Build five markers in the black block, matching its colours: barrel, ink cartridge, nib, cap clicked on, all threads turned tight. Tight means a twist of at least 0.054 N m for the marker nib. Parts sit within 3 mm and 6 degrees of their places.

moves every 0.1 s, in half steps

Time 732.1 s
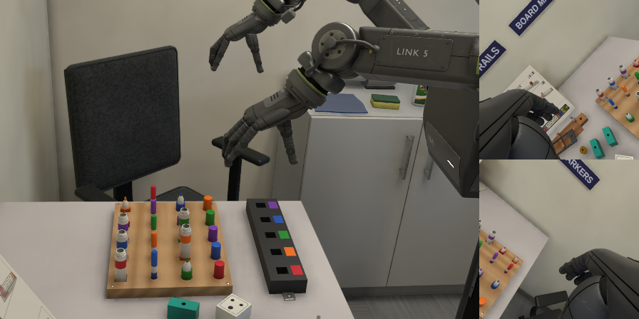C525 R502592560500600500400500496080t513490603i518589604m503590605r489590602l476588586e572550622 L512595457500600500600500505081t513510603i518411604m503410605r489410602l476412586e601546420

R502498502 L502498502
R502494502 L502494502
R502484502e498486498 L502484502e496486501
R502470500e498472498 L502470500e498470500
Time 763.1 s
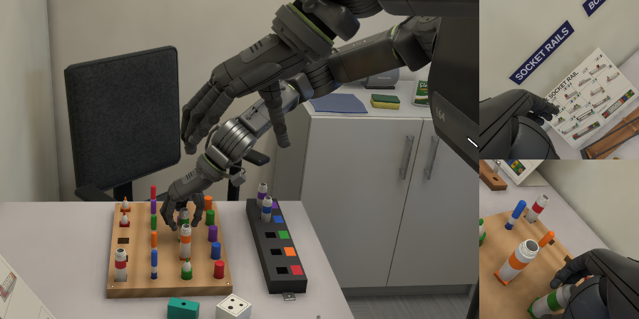C525 R480661511500600500403500474029t512518605i520560605m505560605r492533555l482533550e549596574 L501561395500600500599500513081t513510603i518411604m503410605r489410602l476412586e593511366

hold
hold
hold
Rt501504500i500497500m500497500
Rt501506500i500495500m500495500
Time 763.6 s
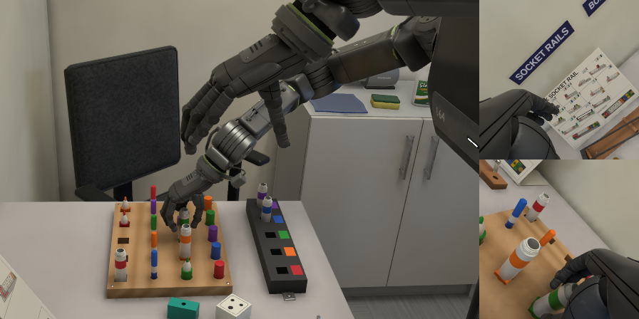C525 R480662511500600500403500474026t512520605i520559605m505559605r492533555l482533550e549596573 L501561395500600500599500513081t513510603i518411604m503410605r489410602l476412586e593511366

Rt500506500i500495500m500495500
Rt500505500i500494500m500495500
Rt500505500i500494500m500495500
Rt500505500i500494500m500495500
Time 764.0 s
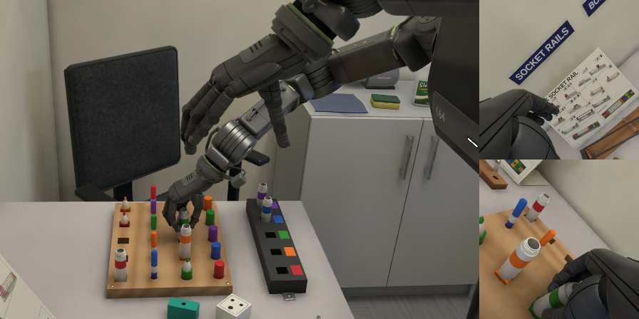C525 R480662511500600500403500474016t512525605i521553606m505553606r492533555l482533550e549596573 L501561395500600500599500513081t513510603i518411604m503410605r489410602l476412586e593511366

Rt500501500i499499500m500497500
Rt500505498i499498499m500499499r500500499
Rr500501498l500500499
R502492500l500500498
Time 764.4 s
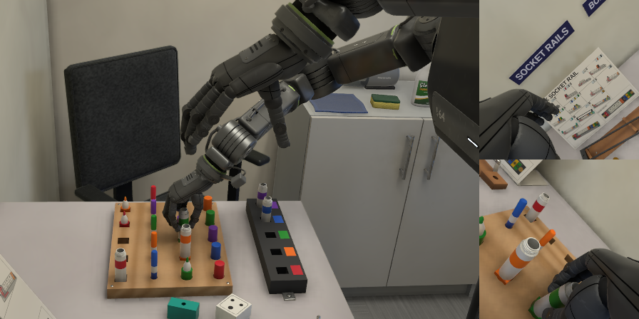C525 R480662511500600500403500474015t512525605i520553606m505553605r492534554l482533549e549596573 L501561395500600500599500513081t513510603i518411604m503410605r489410602l476412586e593511366

R502482500
R502468500
R502462502
R502470502
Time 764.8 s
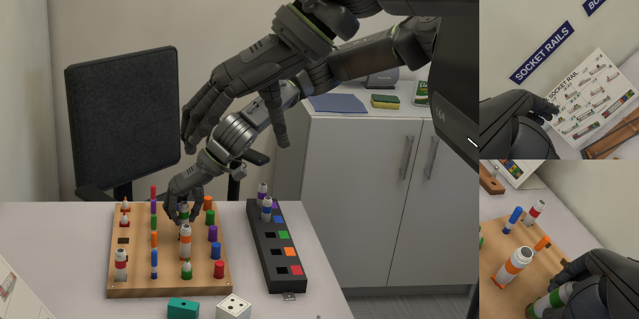C525 R480657511500600500403500474015t512525604i520553606m505553605r492534553l482533548e549594574 L501561395500600500599500513081t513510603i518411604m503410605r489410602l476412586e593511366

hold
hold
hold
hold
R506484501e495488505
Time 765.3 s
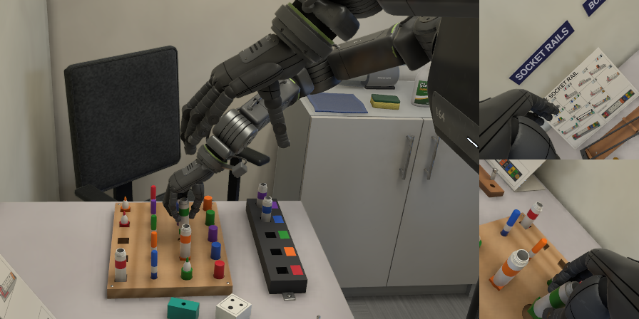C525 R480656511500600500403500474015t512526604i520553606m505553605r492534553l482533548e549594575 L501561395500600500599500513081t513510603i518411604m503410605r489410602l476412586e593511366

R516470501
R548462506
R581464510
R612478513
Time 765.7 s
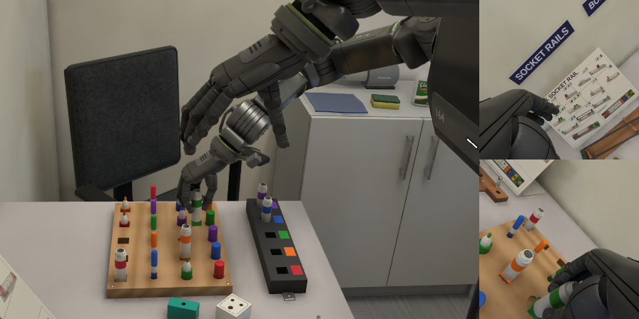C525 R489650512499600500403499474015t512526604i520553606m505553605r492534553l482533548e551591580 L501561395500600500599500513081t513510603i518411604m503410605r489410602l476412586e593511366

R627492517498500500500
R633508518498498502500
R633516518
R629522516498498502500e557488539
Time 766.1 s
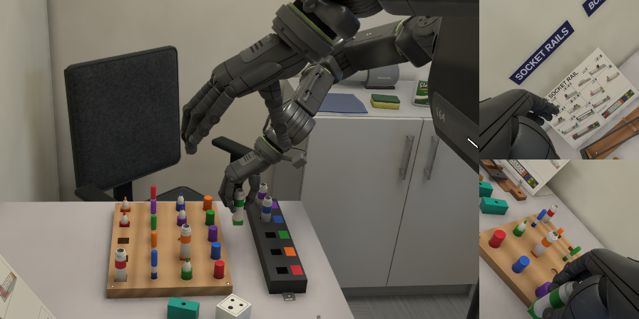C525 R510651516498600500404498474015t512526604i520553606m505553605r492534553l482533548e562589589 L501561395500600500599500513081t513510603i518411604m503410605r489410602l476412586e593511366

R620526514
R593528510498498500500
R564526507498498500500
R535516504
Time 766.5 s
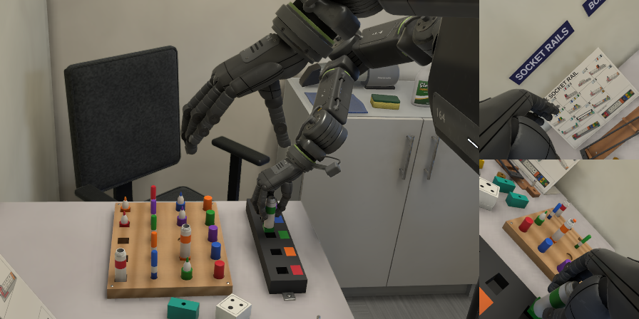C525 R524655517497600499404496473015t512526604i520553606m505553605r492534553l482533548e570588593 L501561395500600500599500513081t513510603i518411604m503410605r489410602l476412586e593511366

hold
hold
R502500500
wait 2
R502502500
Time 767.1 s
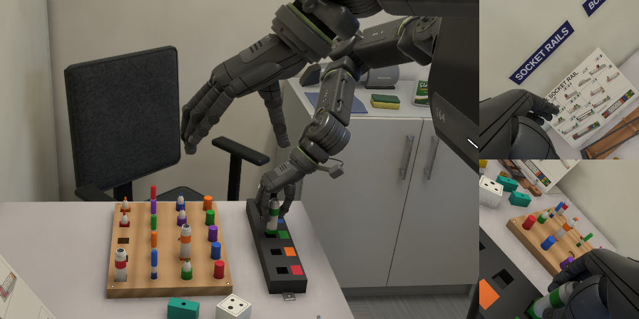C525 R526656518497600498404497473015t512526604i520553606m505553605r492534553l482533548e571588594 L501561395500600500599500513081t513510603i518411604m503410605r489410602l476412586e593511366

R502506502
R502508502
R500508502
R500510500
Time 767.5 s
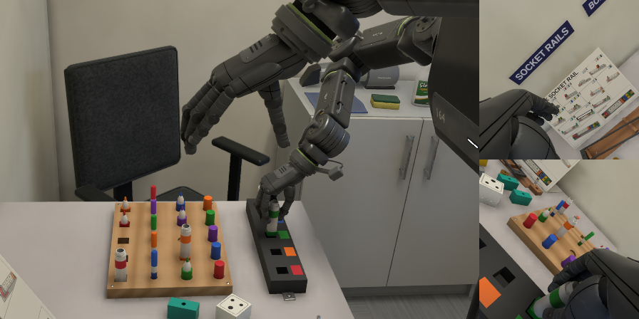C525 R526658518497600498404497473015t512526604i520553606m505553605r492534553l482533548e571589593 L501561395500600500599500513081t513510603i518411604m503410605r489410602l476412586e593511366

R502512500
hold
R502504500
hold
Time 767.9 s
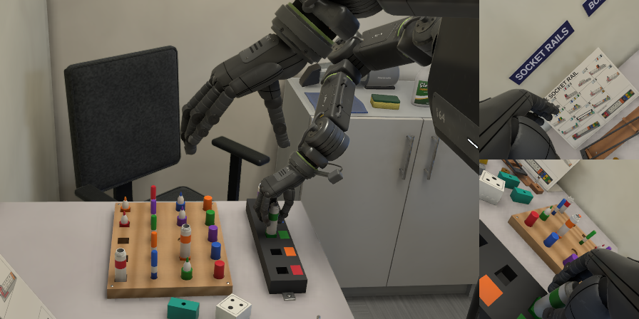C525 R526659518497600498404497473015t512526604i520553606m505553605r492534553l482533548e571589593 L501561395500600500599500513081t513510603i518411604m503410605r489410602l476412586e593511366

hold
hold
R502514500
R502526500
R502530500
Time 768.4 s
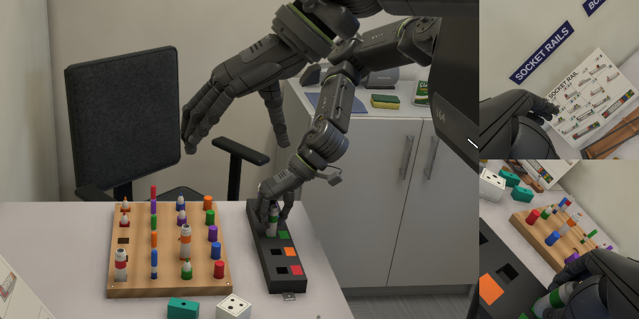C525 R526661518497600498404497473015t512526604i520553606m505553605r492534553l482533548e571590592 L501561395500600500599500513081t513510603i518411604m503410605r489410602l476412586e593511366

R502522500t501503499r500500499
R502512502500500502500t500501500i500499500m500499500
Rt500499500i500501500m500501500r500500501
Rt500499500i500502500m500502500r500500501
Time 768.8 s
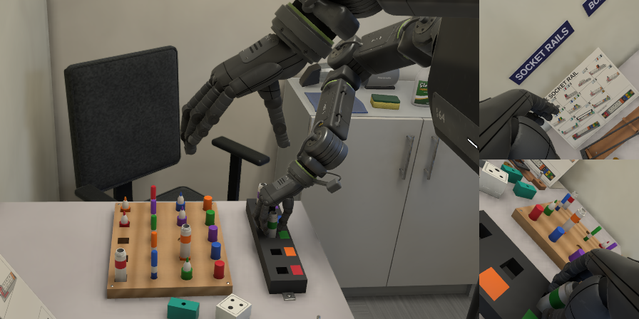C525 R526664518496600498404496473016t512525605i520554606m505553605r492534553l482533548e571592592 L501561395500600500599500513081t513510603i518411604m503410605r489410602l476412586e593511366

Rt500498500i500502500m500503500
Rt500497500i500503500m500503500
Rt500494500i500506500m500505500l500500501
Rr500500501
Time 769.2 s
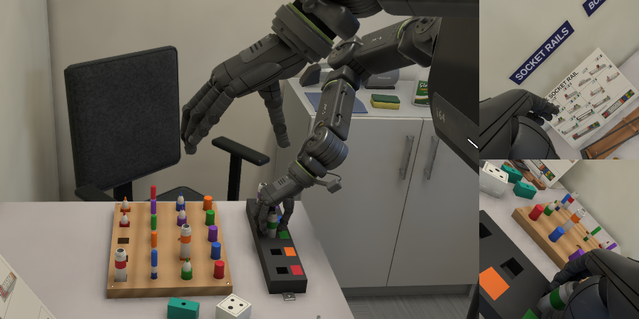C525 R526664518496600498404496473023t512521605i520557606m505557605r492534554l482533548e571592592 L501561395500600500599500513081t513510603i518411604m503410605r489410602l476412586e593511366

Rm500503500l500500501
Ri500501500r500500501l500500501
hold
hold
R502482500l501500501
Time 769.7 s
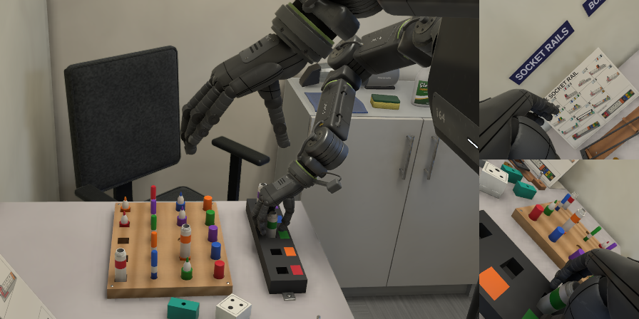C525 R526664518496600498404496473030t512518604i520561606m506560605r492534555l482533549e571592592 L501561395500600500599500513081t513510603i518411604m503410605r489410602l476412586e593511366

R500458500500498500500
R498422498500496498500
R491392495
R480376489502496498500
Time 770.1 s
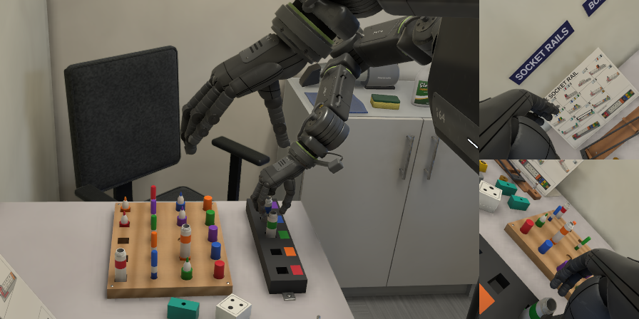C525 R525651517497600498404497471030t512518604i520561606m506560605r492534555l482533550e571587594 L501561395500600500599500513081t513510603i518411604m503410605r489410602l476412586e593511366

R460378481e465460500
R429412466502496500500
R400448450500496498500
R382478441500496498500
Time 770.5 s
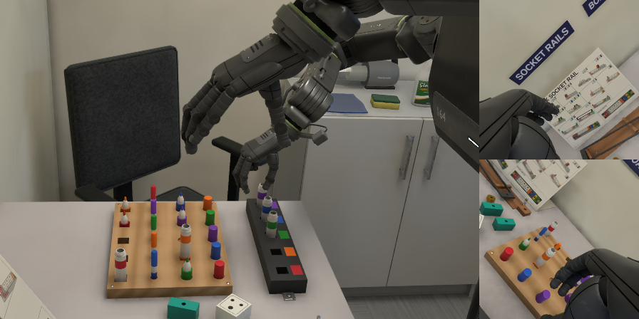C525 R515637512498600499405498469030t512518604i520561606m506560605r492534555l482533550e563584591 L501561395500600500599500513081t513510603i518411604m503410605r489410602l476412586e593511366

R374488439
R373492437500498500500
R378498438500496500500e419518417
R398536449
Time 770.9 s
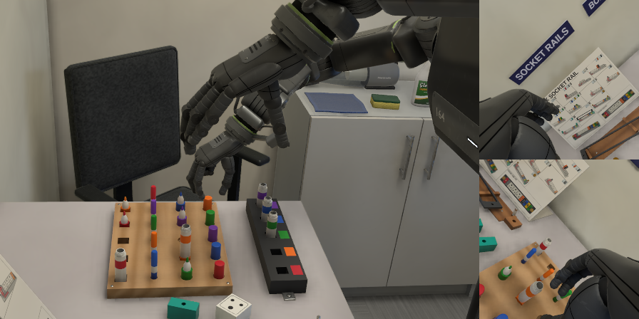C525 R491636500500600499406500467030t512518604i520561606m506560605r492534555l482533550e549589578 L501561395500600500599500513081t513510603i518411604m503410605r489410602l476412586e593511366

R422578463500496502500
R453614478
R476626490502498502500
R491608497502496500500
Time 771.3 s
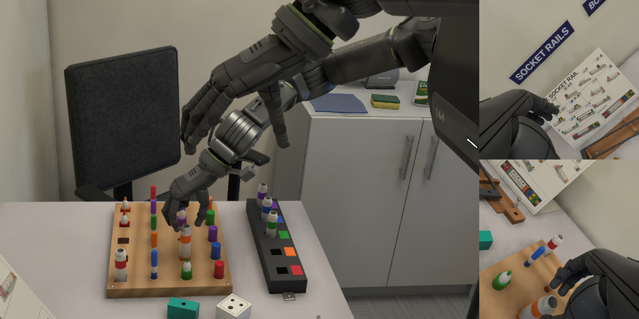C525 R483651496500600500406500466030t512518604i520561606m506560605r492534555l482533550e544596568 L501561395500600500599500513081t513510603i518411604m503410605r489410602l476412586e593511366

R500580500
R502546502
hold
R502506502
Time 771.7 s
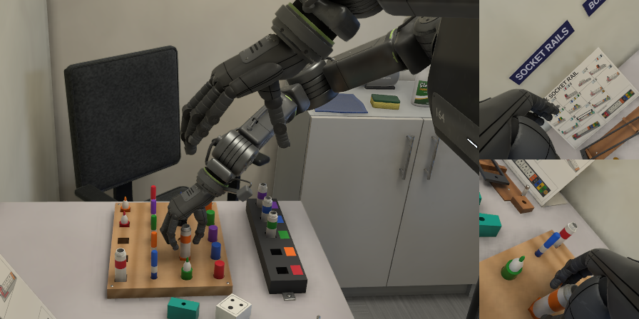C525 R482662496500600500407500464030t512518604i520561606m506560605r492534555l482533550e545600565 L501561395500600500599500513081t513510603i518411604m503410605r489410602l476412586e593511366

hold
hold
hold
Rt501505500i500493500m500495500
hold
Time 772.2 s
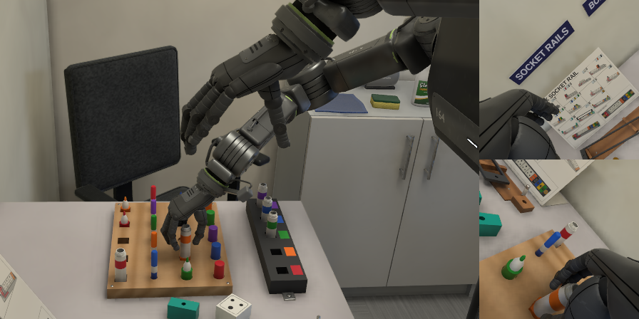C525 R482662496500600500407500464025t512520605i520558606m505558606r492534555l482533550e545600565 L501561395500600500599500513081t513510603i518411604m503410605r489410602l476412586e593511366

Rt500505500i500493500m500495500
Rt500504500i500493500m500494500
Rt500504500i500493500m500494500
Rt500504500i500493499m500494500
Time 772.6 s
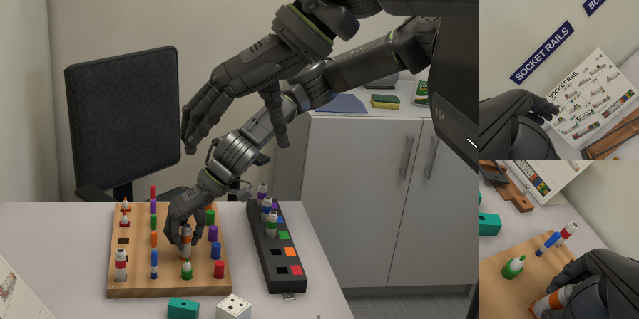C525 R482662496500600500407500464015t513523605i521550606m506552606r492534555l482533550e545600565 L501561395500600500599500513081t513510603i518411604m503410605r489410602l476412586e593511366

Rt500502499i499497499m500499499
Rt500504499i499498499m500499499r500500499l500500499
R502490502l500500498
R504474501r500500498e493484507
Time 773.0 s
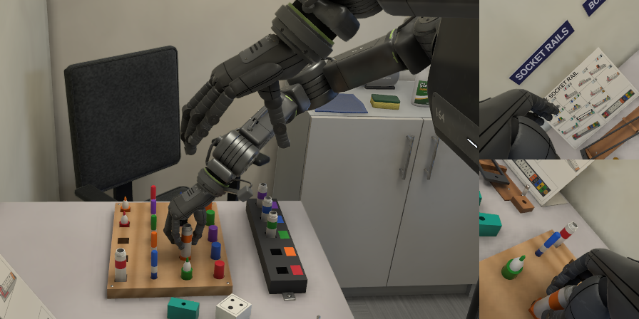C525 R482661496500600500407500464015t512523605i520550606m506552605r492534554l482533549e545600565 L501561395500600500599500513081t513510603i518411604m503410605r489410602l476412586e593511366

R519450503t501504499
R546426506
R579430511
R610454515
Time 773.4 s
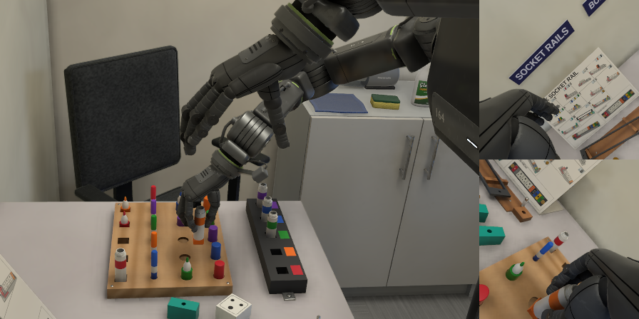C525 R490651497500600500407500464015t513523605i520550606m506552605r492534553l482533548e547596571 L501561395500600500599500513081t513510603i518411604m503410605r489410602l476412586e593511366

R631486516
R641506518e555502549
R641518516e554504543
R639524517
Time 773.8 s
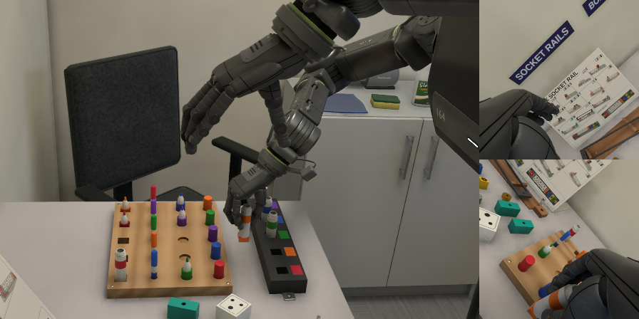C525 R510651500499600500407499464015t513523605i520550606m506552605r492534553l482533548e556596580 L501561395500600500599500513081t513510603i518411604m503410605r489410602l476412586e593511366

R620528514
R589528511
R554524507
hold
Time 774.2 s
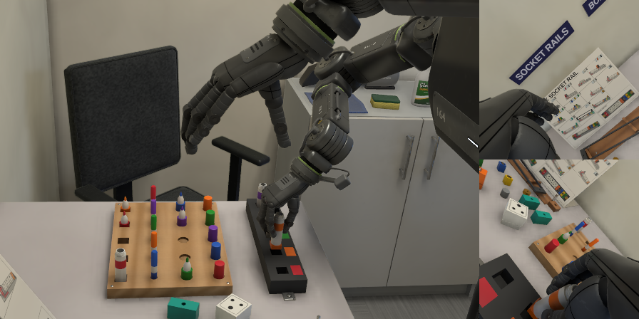C525 R527656502500600500407500464015t513523605i520550606m506552605r492534553l482533548e563598584 L501561395500600500599500513081t513510603i518411604m503410605r489410602l476412586e593511366

hold
hold
hold
hold
R502502500500498500500
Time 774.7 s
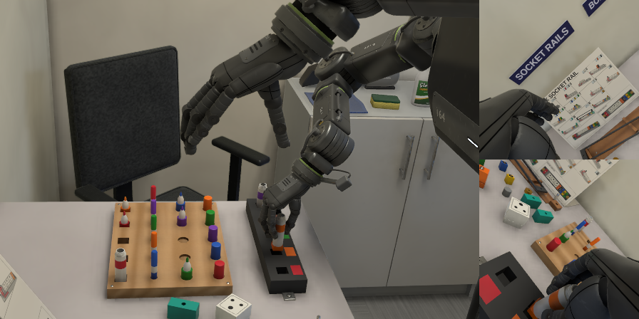C525 R528656502500600500407500464015t513523605i520550606m506552605r492534553l482533548e564598584 L501561395500600500599500513081t513510603i518411604m503410605r489410602l476412586e593511366

R502506500498498500500
R500508500
R502508500
R502510500
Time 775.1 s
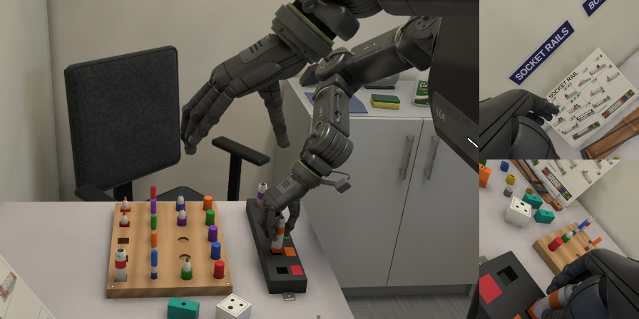C525 R528658502500600499407500463015t513523605i520550606m506552605r492534553l482533548e564598584 L501561395500600500599500513081t513510603i518411604m503410605r489410602l476412586e593511366

R502512500
R502510502
hold
hold
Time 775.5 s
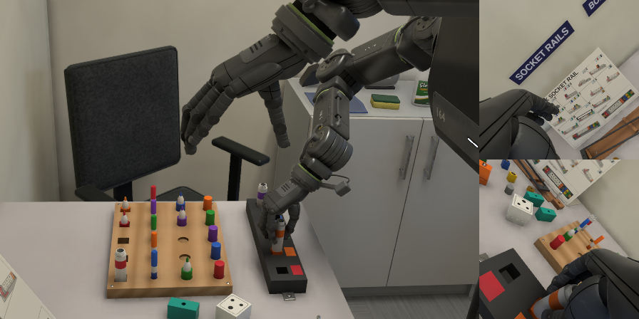C525 R528659502500600499407500463015t513523605i520550606m506552605r492534553l482533548e564599584 L501561395500600500599500513081t513510603i518411604m503410605r489410602l476412586e593511366

hold
R502514500
R502526500
R502530500
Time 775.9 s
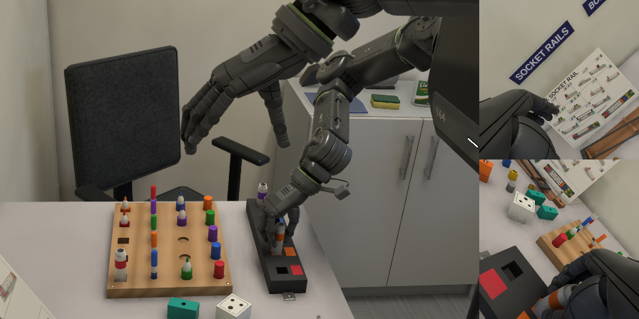C525 R528662502500600499407500463015t513523605i520550606m506552605r492534553l482533548e565600583 L501561395500600500599500513081t513510603i518411604m503410605r489410602l476412586e593511366

R500522500t500503499l500500499
Rt500501500i500499500m500499500l500500499
R502504502t500499500i500501500m500501500l500500501
Rt500499500i500502500m500502500l500500501
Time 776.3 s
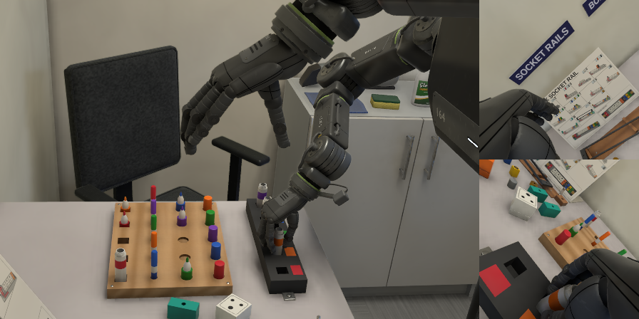C525 R528664502500600499407500463017t512522605i521551606m506552606r492534553l482533548e565601583 L501561395500600500599500513081t513510603i518411604m503410605r489410602l476412586e593511366

Rt500498500i500502500m500503500
Rt500497500i500503500m500503500
Rt500494500i500507500m500506500
Rt500496500i500509500m500506500r500500501l500500501
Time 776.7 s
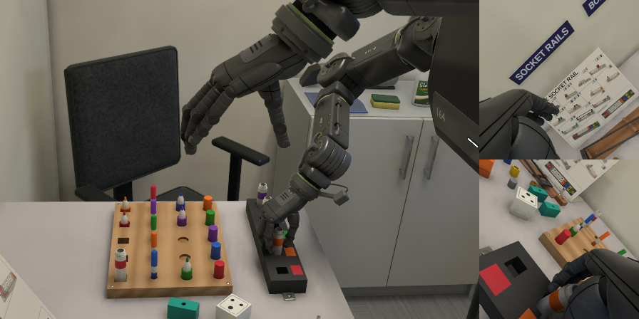C525 R528664502500600499407500463025t512518605i520556606m506557606r492534553l482533548e565601583 L501561395500600500599500513081t513510603i518411604m503410605r489410602l476412586e593511366

Rt500499500i499506499r500500502
hold
Rl500500501
hold
Rr500500501
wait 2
R502484500500498500500
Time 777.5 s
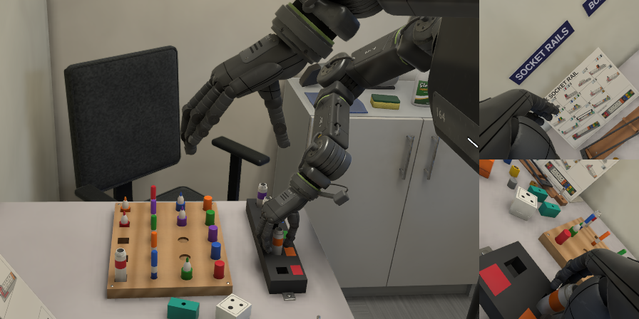C525 R528664502500600499407500463029t512518605i520560605m506560606r492534556l482533550e565601583 L501561395500600500599500513081t513510603i518411604m503410605r489410602l476412586e593511366

R502462500
R500428500500496500500e484468513
R498398498e478458516
R494378499e472452515
